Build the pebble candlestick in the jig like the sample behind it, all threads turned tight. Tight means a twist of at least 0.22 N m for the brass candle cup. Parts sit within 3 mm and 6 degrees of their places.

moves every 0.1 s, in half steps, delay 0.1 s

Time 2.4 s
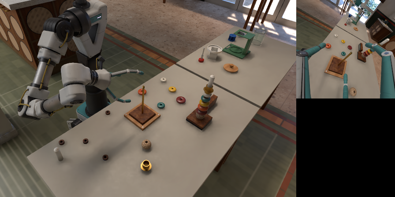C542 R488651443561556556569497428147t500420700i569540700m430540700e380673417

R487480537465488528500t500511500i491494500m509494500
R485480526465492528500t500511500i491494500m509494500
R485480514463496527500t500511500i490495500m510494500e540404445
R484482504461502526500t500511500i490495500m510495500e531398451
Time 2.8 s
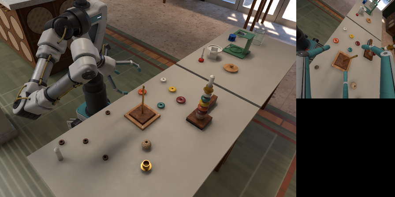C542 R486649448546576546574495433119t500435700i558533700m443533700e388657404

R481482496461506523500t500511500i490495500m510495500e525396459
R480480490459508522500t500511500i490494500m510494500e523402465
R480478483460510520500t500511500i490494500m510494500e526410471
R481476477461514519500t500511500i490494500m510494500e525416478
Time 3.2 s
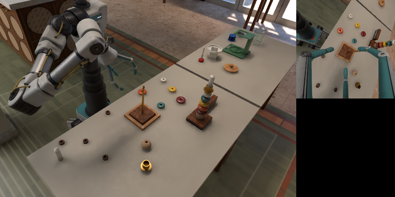C542 R482648445535590525573490433090t500449700i545526700m455526700e395640396

R481474473460518516500t500506499i493496499m507496499e526424483
R481472470460520513500t500520496i475486495m525486495e524428487
R482470468461520511500t500501500i498499500m501499500e524430491
R481470465462522510500e509420493
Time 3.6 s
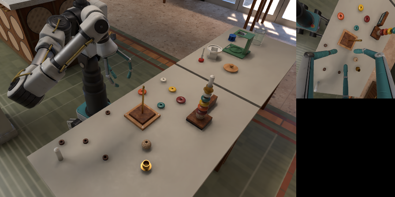C542 R478644438528596499568480429050t500467698i527516697m474515697e401626393

R482468464462522510500e494404494
R483466462461524507500e482392499
R484466460462526505500m499501500e476386504
R488468458463526503500
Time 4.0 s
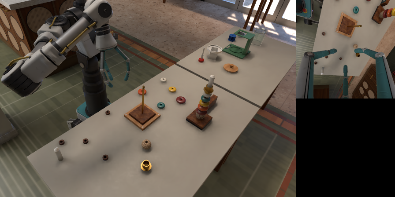C542 R475639430521594474559467427070t500458700i536521700m464521700e403610392

R491472453464528502500
R500482446465526500500e482418515
R512494437466524498500e485432514
R533526433472516497500e487452511
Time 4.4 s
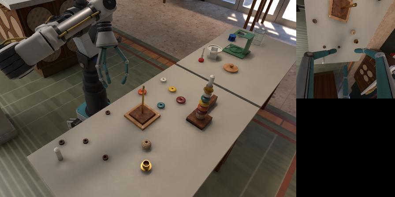C542 R473635419514587452548452427070t500458700i536521700m464521699e402594394

R553558431483506497500e491486504
R566586440495494497500e492514498
R569600451504484498500
R567608466508478498500
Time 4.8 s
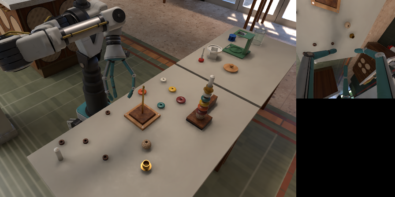C542 R482645407513582444545445430070t500458700i536521700m464521699e402588395

R564614475511474497500
R562618481512470496500
R557620487515468495500
R552622491516468493500
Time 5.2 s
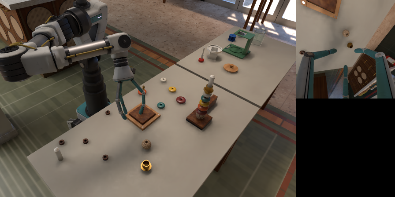C542 R494665403522585452555449434070t500458700i536521700m464521699e402596393

R548624494516468493500
R545624494514470492500
R544620493511474493500
R536600491508480495500
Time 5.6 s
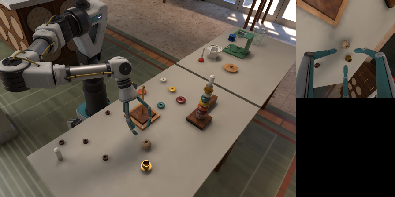C542 R503686402532588465564452440070t500458700i536521700m464521699e400606392

R527576490505488496500
R515542495
R507518500
hold
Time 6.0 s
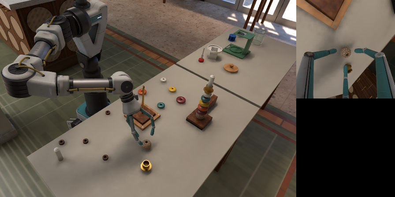C542 R508699400536588470568453443070t500458700i536521700m464521699e401612392

hold
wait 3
R500494504
R499492506
hold
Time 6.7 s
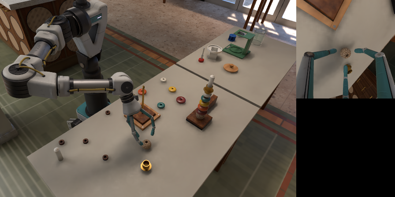C542 R508699400536588470567453443070t500458700i536521700m464521699e401612392

hold
hold
R505512496t500501500i499499500m501499500
R511526490t500505500i496497500m504498500
R515540486
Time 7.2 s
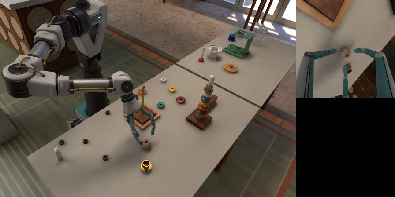C542 R508699401536588470567453443070t500458700i536521700m464521699e401612392

R517542487t500505500i496497500m504498500
R512532491t500505500i495498500m504497500
R508516495t500505500i495498500m504497500
Rt500505500i495498500m504497500
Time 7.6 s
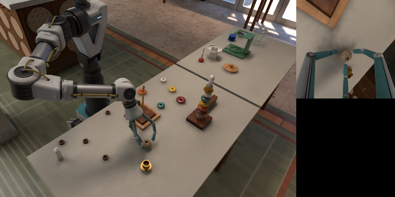C542 R511706398536588470568453443058t500465700i531517700m468518700e404615392

R501500503t500505500i496497500m505498500
Rt500505500i496497500m505498500
Rt500505500i496497500m505498500
Rt500505500i495497500m504497500
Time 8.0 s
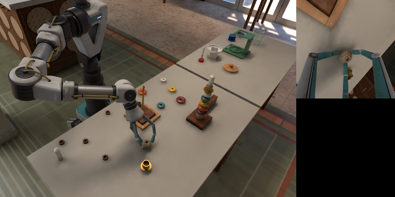C542 R511707398536588470567453443046t500471700i525514700m474515700e405615392

Rt500503499i495497499m505497499
Rt500509497i487493496m513492496
Rt500515495i480488493m521488493
Rt500517495i478488492m522487492
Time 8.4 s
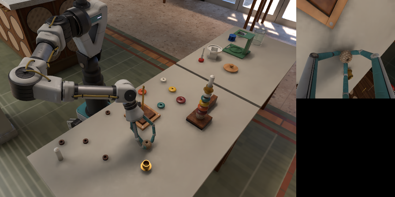C542 R511707398536588470567453443041t500474699i523513700m475515700e405615392

R499494502
R498478503500496500500t500515496
R498458508498494499500e488480500
R495430525498492499500
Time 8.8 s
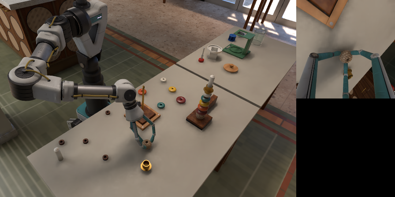C542 R511706398537588470568453444040t500475699i523513699m476514699e405615392

R492410544500490500500
R490400564500488500500
R488398574500486500500
R487398581500486500500
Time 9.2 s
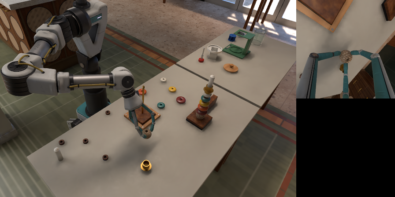C542 R510691405539588472571452448040t500475699i523513699m476514699e402610392

R486398582499486502500
R486398582499488502500
R486400585499488502500
R487400583502488501500e511458504
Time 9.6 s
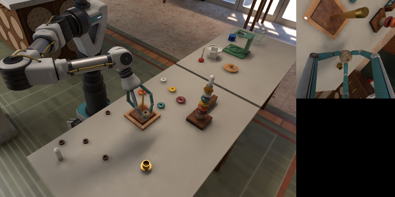C542 R508674419541588475575452454040t500475699i523513699m476514699e402604392

R487400583502486501500e513456505
R486398582500486500500e513452505
R485400584500486500500e522454511
R486402582500488500500e522452511
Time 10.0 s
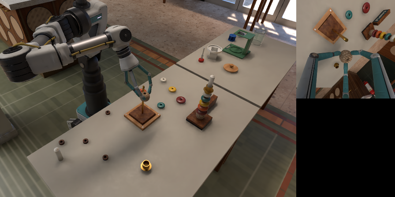C542 R506658433543588478578452460040t500475699i523513699m476514699e405596393

R488408579500488500500
R491442562500490500500
R493476543
R496500523502496501500
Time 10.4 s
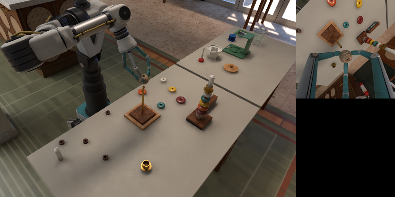C542 R504644445544588481581452466040t500475699i523513699m476514699e411588396

hold
hold
hold
hold
Ri479490493
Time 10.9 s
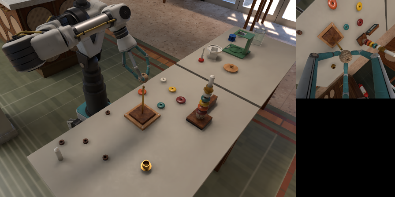C542 R504645447544588482581453466040t500475699i523513699m476514699e412588396

hold
R501500503
hold
hold
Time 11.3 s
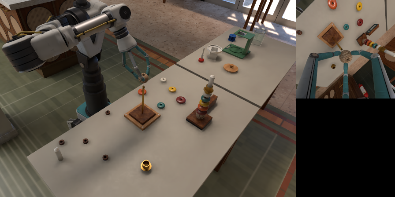C542 R504645447544588482581453466040t500475699i522514699m476514699e411588396

hold
R500518504
R501536505
R501540505
R501528505
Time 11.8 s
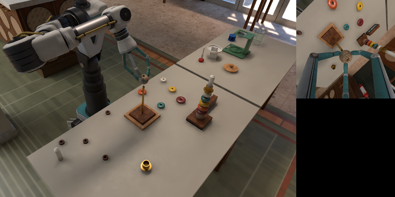C542 R504648447544588482581453466040t500475699i522514699m476514699e412589395

R500516504
R500516504
R499526502
R499542502
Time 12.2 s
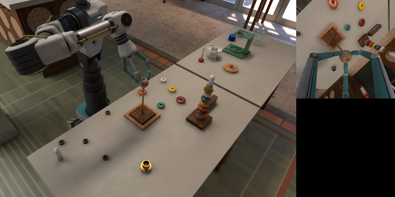C542 R504652447544588482581453466040t500475699i522514699m476514699e413591395

R498568503
R500590504e501536494
R500608504
R501616503
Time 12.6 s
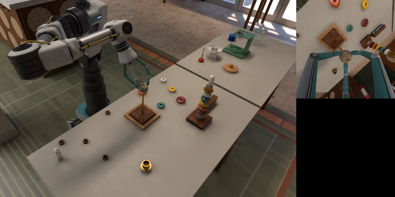C542 R504663447544588482581453466040t500475699i522514699m476514699e414595394

R498622503
R498622503
R498614503
R500602504e510546499
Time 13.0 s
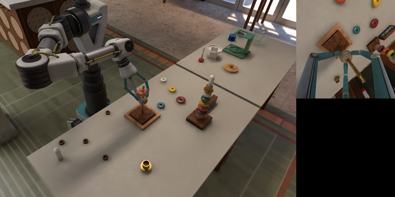C542 R504683447544588482581453466040t500475699i522514699m476514699e416604393

R499580502t500514497i479489493m523488493
R499556502
R499528502
R498512503
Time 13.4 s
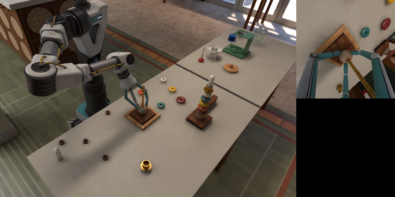C542 R504699447544588482581453466040t500475699i523513699m476515699e419611393

hold
hold
R501500503497498501500t500510497i483492495m516490495
R498496503497496501500t500503500i494497499m506497499
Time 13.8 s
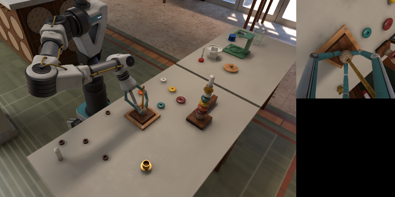C542 R504700447544588482581452466040t500475699i523514699m476515699e419612394

R490480506t500499500i501500500m499500500
R482458510499498502500t500499500i501500500m499501500
R487426511502504504500t500498500i502501500m499501500
R506410510505508508500t500495500i504502500m496502500
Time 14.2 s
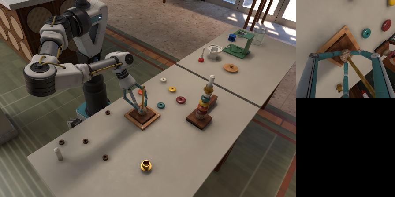C542 R502697448544588482582452468042t500474699i523514699m475515699e418611393

R548428501509516512500t500489500i509505500m492504500
R591460496511522516500t500485500i512507500m488506500
R620490502514526520500t500483500i514508500m486507500e613492530
R630502520515526521500m491505500e629498542
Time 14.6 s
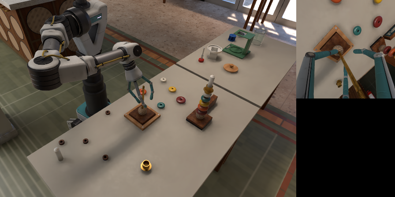C542 R511686447536592483582460458067t500460699i534520699m465521700e424605395

R625504544516526519500
R616506563515526518500i502501500
R609508575515526518500
R606508580513526517500
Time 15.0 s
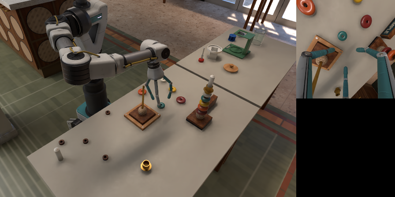C542 R531688455521597487578475442083t500452699i541524699m459524700e447605404

R606506584514526515500
R603508585514524515500
R601510584514524515500
R599518580514524515500
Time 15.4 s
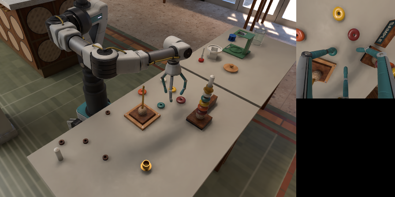C542 R548690469509599493570489430083t500452699i541524699m459524700e468609418

R584542569511520513500
R564568552508516510500
R537578532504510505500
R517566515
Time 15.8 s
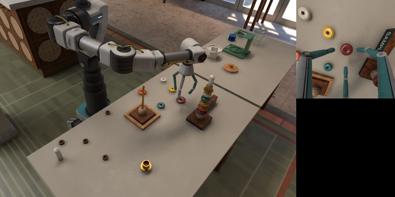C542 R561698480500600499562500422083t500452699i541524699m459524700e483615436

R504540505
hold
hold
hold
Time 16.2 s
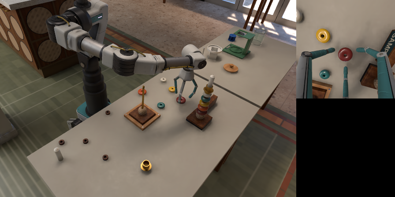C542 R563705481500600500561500421083t500452699i541524699m459524699e484620439

hold
R497508501t500505500i496497500m504497500
R497518501
R497526501t500505500i496497500m504497500
R497528501t500505500i496498500m504498500
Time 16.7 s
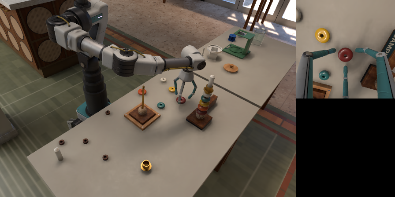C542 R562707481500600500561500421075t500456699i538522699m462522700e484621439

R499520502t500505500i496498500m505498500
R499512502t500505500i496498500m505498500
Rt500505500i496498500m504497500
Rt500505500i496498500m504497500
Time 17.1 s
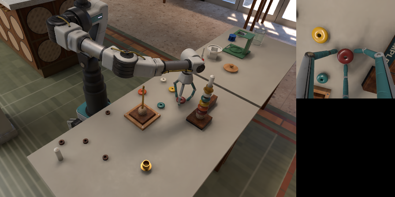C542 R562711481500600500561500421064t500462699i534519700m467519700e484623439

Rt500504500i496498500m504497500
Rt500504500i496497500m505498500
Rt500504500i496497500m505498500
Rt500499500i495497500m501500500
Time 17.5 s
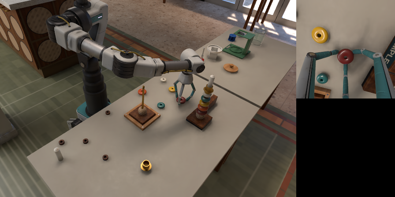C542 R562711481500600500561500421054t500467699i530517700m471517700e484623440

Rt500503500i495498499m504497499
R498494503t500507498i490495497m510493497
R496476502t500513497i486493496m515491496
R491452499i487492496
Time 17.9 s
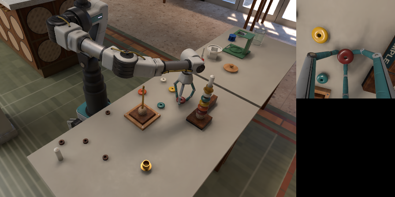C542 R562711481500600500561500421052t500467699i528516699m472516699e484623440

R472424485t500510498
R449406469i487492497m515491496
R428398457
R418396451
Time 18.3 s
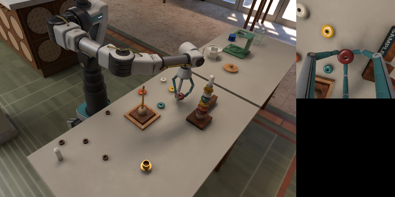C542 R557698478501600500561499421051t500468699i528516699m472516699e481618434

R413398450
R411400449501500503500
R411400449e428448434
R411402449e425448439
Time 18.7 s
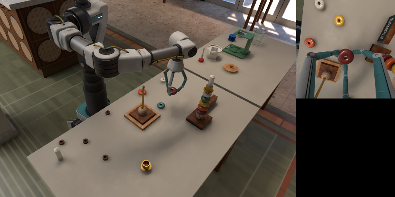C542 R543681469501600500561499421051t500468699i528516699m472516699e470609420

R411402449
R413400450
R411400449
R411404449
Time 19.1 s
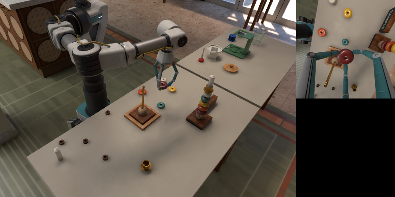C542 R528665460501600500561500421051t500468699i528516699m472516699e456600410

R405420445
R401442443
R415474451
R439500466
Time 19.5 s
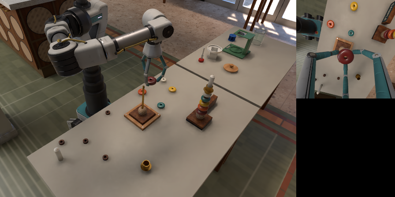C542 R511652450501600500561500421051t500468699i528516699m472516699e441595402

R467510485
hold
hold
hold
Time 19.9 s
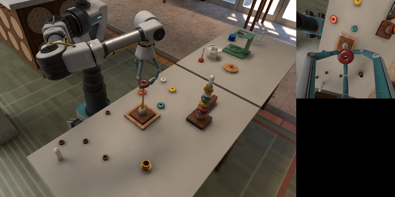C542 R505654446500600500561500421051t500468699i528516699m472516699e433596398

hold
R501504503
R501508503
R501514503
R498516503
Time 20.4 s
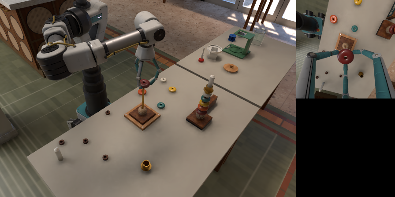C542 R506655446500600500561500421051t500468699i528516699m472516699e433597398

R498528503e491512495
R498542503e491516495
R501570503e492528493
R501590503
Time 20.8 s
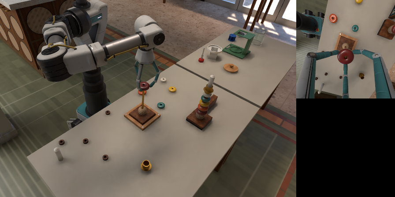C542 R505659446500600500561500421051t500468699i528516699m472516699e432598398

R501610503
R501616503
R499614502
R499604502
